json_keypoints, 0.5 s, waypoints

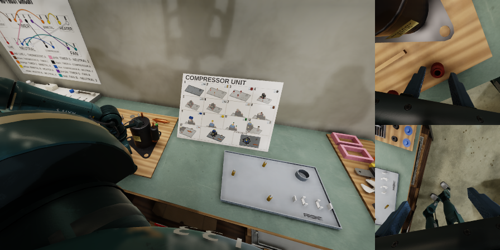R 368 -331 281, -1 0 -100, -57 -82 0, 110. L 224 482 47, 0 0 -100, -30 -96 0, 44. Base. Head 41 41. Camera 93 55 554, 57 49 -66, 65 -76 0
{"right": {"points": [369.0, -330.7, 400.8, 405.2, -277.1, 280.6, 331.3, -384.1, 281.0]}, "left": {"points": [223.5, 481.9, 166.6, 214.1, 450.9, 46.7, 233.2, 512.3, 46.5]}, "base": [0.0, 0.0, 0.000], "head": [0.707, 0.720]}

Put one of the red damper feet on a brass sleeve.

{"right": {"points": [368.8, -330.7, 400.8, 405.1, -277.1, 280.7, 331.2, -384.1, 281.0]}, "left": {"points": [223.4, 481.5, 146.3, 214.3, 450.5, 26.3, 233.4, 511.9, 26.3]}, "base": [-0.2, 0.1, 0.000]}
